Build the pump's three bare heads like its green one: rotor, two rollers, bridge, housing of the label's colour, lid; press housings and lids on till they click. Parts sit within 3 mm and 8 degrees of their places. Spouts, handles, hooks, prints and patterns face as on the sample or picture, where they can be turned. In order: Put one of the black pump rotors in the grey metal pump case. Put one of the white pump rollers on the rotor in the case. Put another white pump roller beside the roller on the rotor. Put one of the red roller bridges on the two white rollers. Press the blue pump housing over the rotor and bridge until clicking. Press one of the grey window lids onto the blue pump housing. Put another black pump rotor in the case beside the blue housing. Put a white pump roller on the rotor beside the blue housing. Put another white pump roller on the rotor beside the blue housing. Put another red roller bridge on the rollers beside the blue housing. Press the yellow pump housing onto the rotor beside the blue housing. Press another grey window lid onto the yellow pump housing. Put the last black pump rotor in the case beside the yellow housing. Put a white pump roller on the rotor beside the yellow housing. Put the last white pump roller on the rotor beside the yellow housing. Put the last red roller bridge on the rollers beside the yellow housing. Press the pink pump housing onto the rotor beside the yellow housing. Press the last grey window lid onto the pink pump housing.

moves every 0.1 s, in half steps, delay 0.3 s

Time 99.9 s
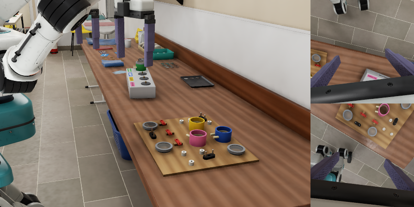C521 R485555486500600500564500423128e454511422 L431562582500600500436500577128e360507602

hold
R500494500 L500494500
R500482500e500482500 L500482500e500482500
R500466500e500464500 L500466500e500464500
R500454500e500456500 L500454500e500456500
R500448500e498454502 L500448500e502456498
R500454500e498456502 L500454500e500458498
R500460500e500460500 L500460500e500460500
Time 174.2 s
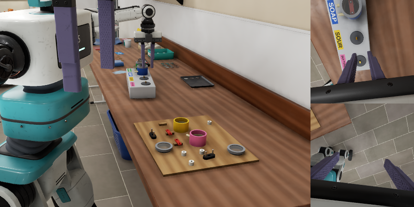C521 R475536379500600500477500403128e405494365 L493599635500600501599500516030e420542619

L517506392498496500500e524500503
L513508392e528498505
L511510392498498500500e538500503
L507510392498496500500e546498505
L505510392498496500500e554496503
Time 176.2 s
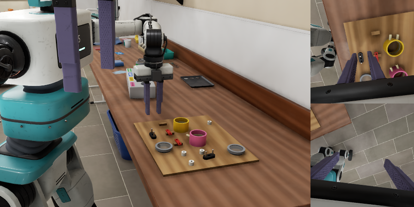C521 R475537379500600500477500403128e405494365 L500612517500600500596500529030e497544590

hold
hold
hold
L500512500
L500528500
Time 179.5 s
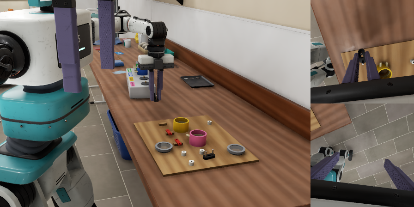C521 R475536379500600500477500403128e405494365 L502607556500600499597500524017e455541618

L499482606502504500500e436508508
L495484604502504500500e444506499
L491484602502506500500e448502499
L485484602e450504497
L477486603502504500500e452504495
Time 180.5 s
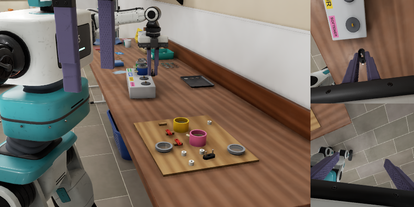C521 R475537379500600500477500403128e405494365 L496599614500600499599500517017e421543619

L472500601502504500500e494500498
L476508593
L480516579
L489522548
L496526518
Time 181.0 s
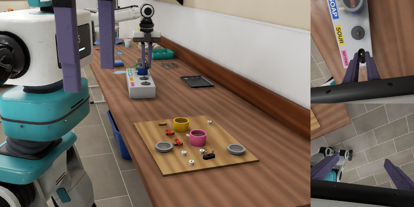C521 R475536379500600500477500403128e405494365 L489598642500600498599500513017e419543619

L500516502
hold
hold
hold
L502512500
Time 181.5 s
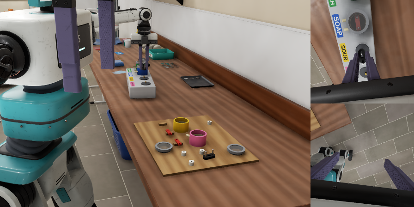C521 R475537379500600500477500403128e405494365 L487603651500600500599500513017e419543619

L502522500
L500532500
L500540500
L500534500
L500524500
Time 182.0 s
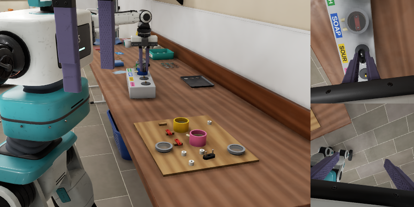C521 R475537379500600500477500403128e405494365 L487608651500600500599500513017e419543619

L500520500
L500518500
L500520500
L500522500
hold
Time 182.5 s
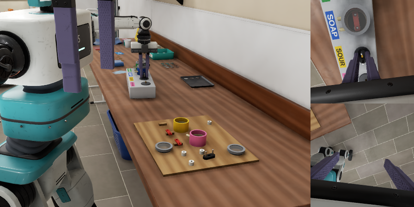C521 R475537378500600500477500403128e405493365 L487614651500600500599500513017e419544619

L500518500
L500510500
L500502500e500508500
L500500500
hold
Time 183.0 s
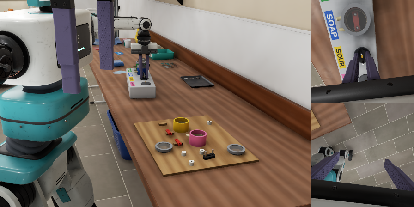C521 R475537378500600500477500403128e405494365 L487615651500600500599500513017e419544619

hold
L500500498500500500510
L500500498500500500509
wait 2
L500500500
hold
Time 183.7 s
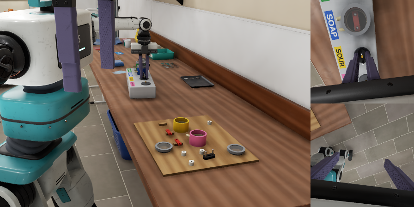C521 R475536379500600500477500403128e405494365 L487615651500600500599500513026e419545619

hold
hold
L500486500
L502470500500500500503
L504448492
L511434480
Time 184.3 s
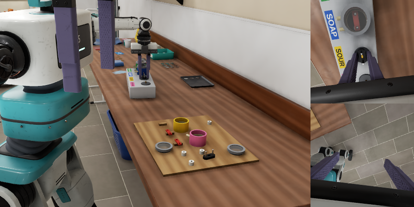C521 R475536379500600500477500403128e405494365 L487613651500600500599500513026e419544619

L529444455
L546464429
L554482415
L558496411e540504503
L556502411e544506505
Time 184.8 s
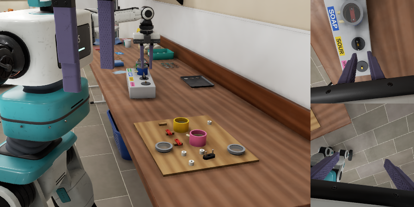C521 R475536379500600500477500403128e405494365 L493600641500600500599500513029e422542620

L556504411
L556506409
L556510409
L558510411
L558510413
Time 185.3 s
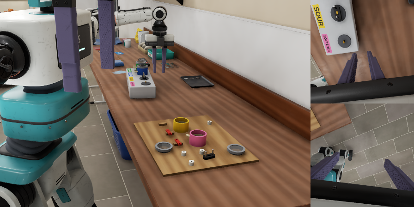C521 R475536379500600500477500403128e405494365 L508600616500600500599500513029e434542621

L556512411
L556514411
L558514413
L558516413
L556516411
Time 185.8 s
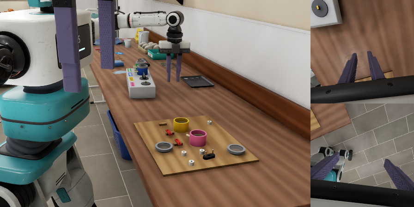C521 R475536379500600500477500403128e405494365 L524603591500600500599500513029e454542618

Re500498500 L556514411e579496462
L556514411
L556514413
L556518413
L556516413
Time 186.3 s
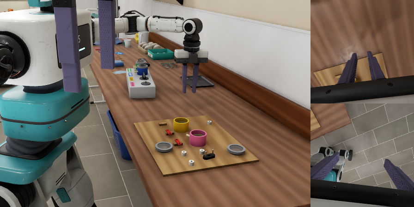C521 R475536379500600500477500403128e405493365 L540607566500600500599500513029e477542608

L550522421
L542530435
L525530461
L510526486
L502516498
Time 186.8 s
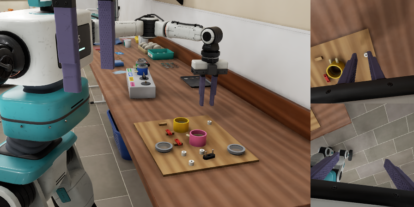C521 R475537379500600500477500403128e405493365 L554613543499600500599501513029e496544591

hold
hold
hold
hold
L500512500
L500528500
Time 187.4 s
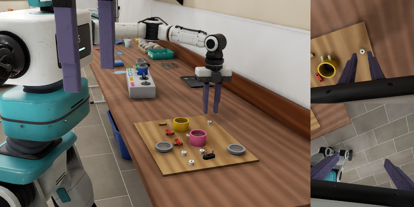C521 R475536379500600500477500403128e405493365 L555617542500600500599500513029e497546589

L502544500e500508498
L502550500
L500540500
L500526500
L500512500
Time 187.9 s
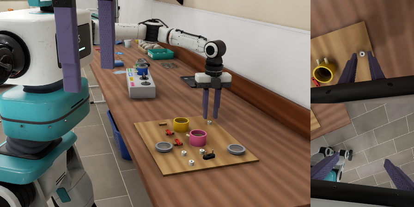C521 R475536379500600500477500403128e405493365 L555626542500600500599500513029e497548589

hold
hold
L500498500500500500471
hold
hold
hold
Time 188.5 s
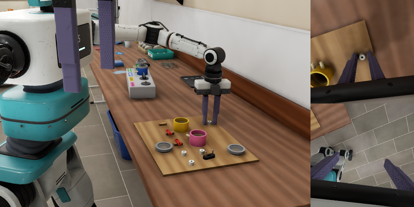C521 R475537379500600500477500403128e405493365 L555629542500600500599500513029e497549588

hold
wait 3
L500488500
L500470500
L494444508
L487428522
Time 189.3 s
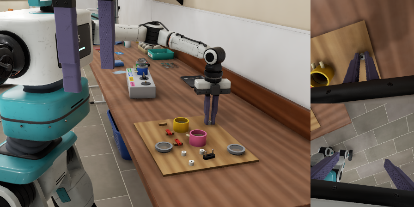C521 R475537379500600500477500403128e405493365 L555629542500600500599500513015e497549589

L469434549
L456452573
L446468587
L444478589
L442482589
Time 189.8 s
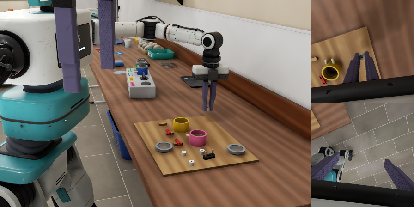C521 R475537379500600500477500403128e405493365 L550613549501600500599499513015e489544598

L442482591
L444482591
L444482591
L444482591
L444482591
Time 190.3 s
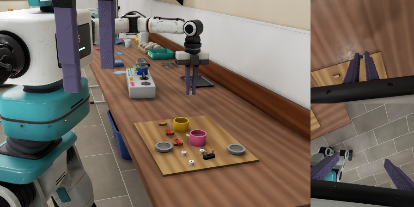C521 R475537379500600500477500403128e405493365 L535607575501600499599499513015e467542614

L442482589e422502520
L442482589e426504514
L444482591e430504510
L444484591e436504506
L444486591e442504503
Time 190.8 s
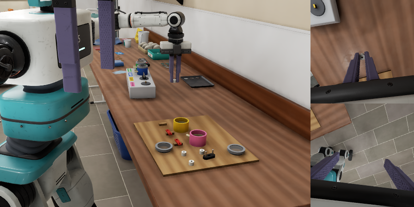C521 R475537379500600500477500403128e405494365 L519602600500600499599500513015e444542620

L444486591e448502497
L444488593e454502497
L444490593e462502497
L442490591e468500497
L444492589e474500497
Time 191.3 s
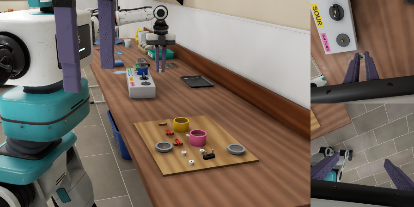C521 R475536379500600500477500403128e405493365 L504597626500600499599500513015e428542620

L448500585
L456508573
L473518545
L488524518
L498516504
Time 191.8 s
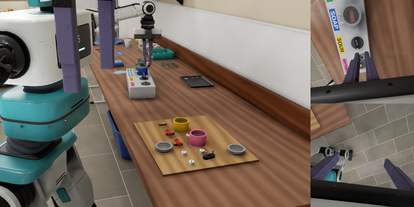C521 R475537379500600500477500403128e405494365 L489596651500600499599500513015e422542620

L500506500
hold
hold
L502510500
L502522500
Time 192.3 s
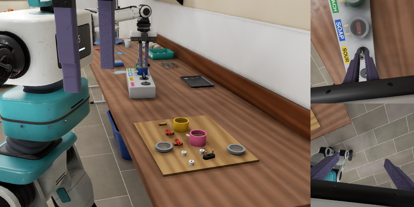C521 R475537379500600500477500403128e405493365 L486600655500600500599500513015e421543619

L502532500
L500536500
L500530500
L500520498
L500516498
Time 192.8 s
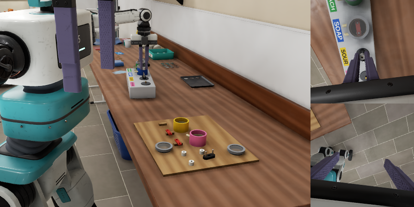C521 R475537379500600500477500403128e405493365 L486606655500600500599500513015e420543619

L500518500
L500516500
L500514500
hold
hold
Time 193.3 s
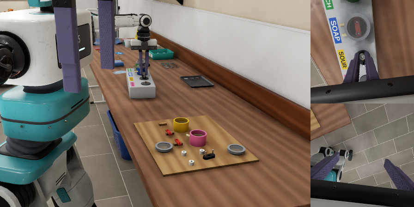C521 R475536379500600500477500403128e405493365 L486612655500600500599500513015e420544619

L500500500500500500510
hold
hold
hold
hold
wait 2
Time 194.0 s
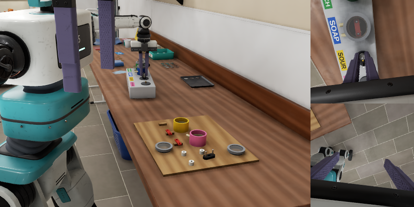C521 R475537379500600500477500403128e405493365 L486613655500600500599500513025e420544619

hold
L500488500
L500472498500500500504e500504500
L506450488
L511436472
L523452441
L534476415
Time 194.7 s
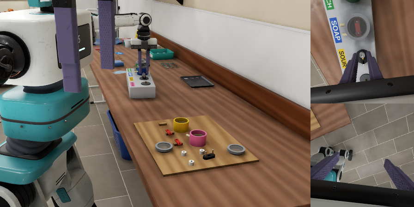C521 R475536379500600500477500403128e405494365 L487604653500600500599500513029e420544619

L540490403
L539498399e514506502
L539502399e522508503
L539502399
L539504399
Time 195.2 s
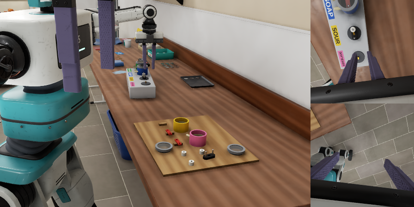C521 R475536379500600500477500403128e405493365 L495599631500600501599500513029e422543620

L539504399
L540506401
L540506401
L537508399
L535510399
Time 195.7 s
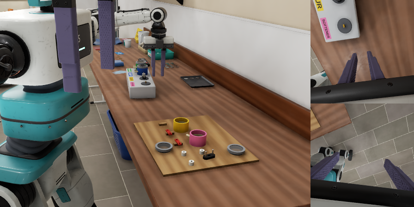C521 R475537379500600500477500403128e405493365 L506600603500600501599500513029e434542621

L534510399
L529510397
L523510397
L521510395
L517510396
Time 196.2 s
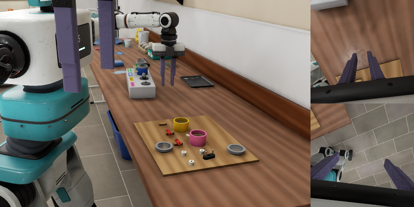C521 R475536379500600500477500403128e405493365 L516603574500600500599500513029e455541618

Re500502500 L513510394e581496460
L511510394
L511508396
L509510394
L509510394
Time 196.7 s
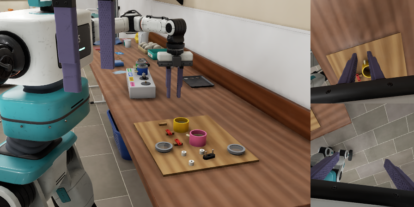C521 R475537379500600500477500403128e405494365 L520605545500600500599500513029e478541607

L509510394e572500424
L509510394e566500418
L509510394e560502412
L509510394e552502409
L509508394
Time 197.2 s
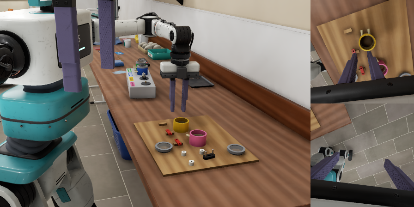C521 R475536379500600500477500403128e405493365 L522608515500600500599500513029e499541586

L507510396
L508518404
L508524420
L505528452
L502528482
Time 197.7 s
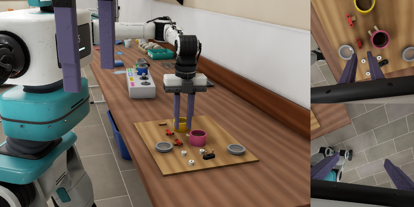C521 R475537379500600500477500403128e405493365 L524612484500600500599500513029e511543560

L500516498
hold
hold
L500500500
L500502500
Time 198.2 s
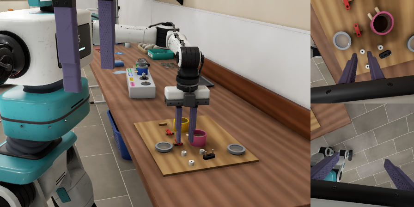C521 R475536379500600500477500403128e405493365 L525617480500600500599500513029e511546554

L500514500
L502526500
L502542500
L500550500e500516494
L498542500
L500524500
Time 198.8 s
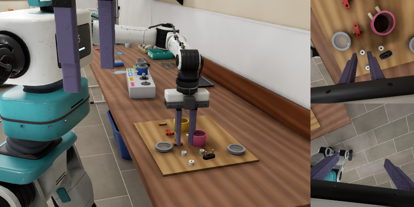C521 R475537379500600500477500403128e405493365 L525621480500600500599500513029e511549554

L500512500
hold
hold
L500500500500500500472
hold
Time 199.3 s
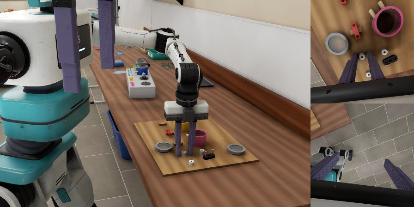C521 R475536379500600500477500403128e405494365 L525629480500600500599500513029e511551553

hold
hold
hold
hold
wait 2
L500486500
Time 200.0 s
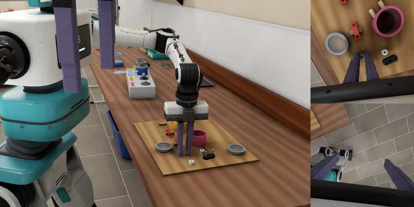C521 R475537379500600500477500403128e405494365 L525629480500600500599500513015e511551553

L500468502
L500444512
L499428530
L496438562
L492460590
L493476606e466484599
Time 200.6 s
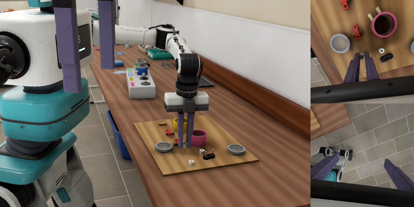C521 R475537379500600500477500403128e405494365 L525618483500600499599500513015e511546557

L493484610e458486597
L491488610e452490591
L491490610
L493488610
L493488610
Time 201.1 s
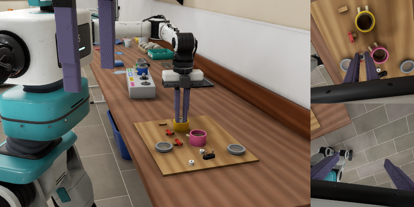C521 R475537379500600500477500403128e405494365 L523610511500600499599500513015e501542584

L491488610
L491488608
L489488608
L485488610
L483488608
